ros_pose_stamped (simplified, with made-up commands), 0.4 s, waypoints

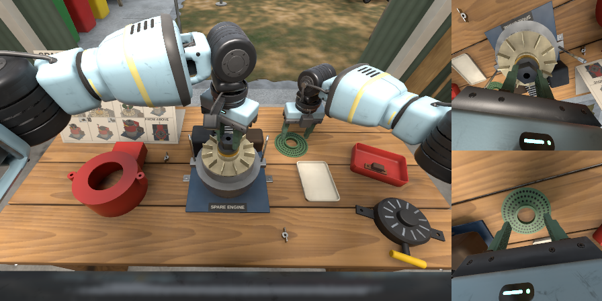R 638 -238 50, -1 -1 -100, -1 -100 1, 68. L 491 -5 190, 0 0 -100, 56 83 0, 34. Base. Head 0 52. Camera 180 0 546, 62 0 -79, 0 -100 0
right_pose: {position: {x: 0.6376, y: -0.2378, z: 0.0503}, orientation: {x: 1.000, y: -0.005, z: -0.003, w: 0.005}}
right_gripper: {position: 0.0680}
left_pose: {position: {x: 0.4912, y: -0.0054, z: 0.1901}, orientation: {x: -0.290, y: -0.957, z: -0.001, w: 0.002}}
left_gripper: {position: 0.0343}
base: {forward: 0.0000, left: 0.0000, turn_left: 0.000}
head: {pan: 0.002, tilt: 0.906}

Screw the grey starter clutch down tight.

right_pose: {position: {x: 0.6377, y: -0.2369, z: 0.0328}, orientation: {x: 1.000, y: -0.005, z: -0.003, w: 0.005}}
left_pose: {position: {x: 0.4913, y: -0.0055, z: 0.1901}, orientation: {x: -0.291, y: -0.957, z: -0.001, w: 0.002}}
left_gripper: {position: 0.0222}
base: {forward: -0.0001, left: 0.0000, turn_left: 0.000}
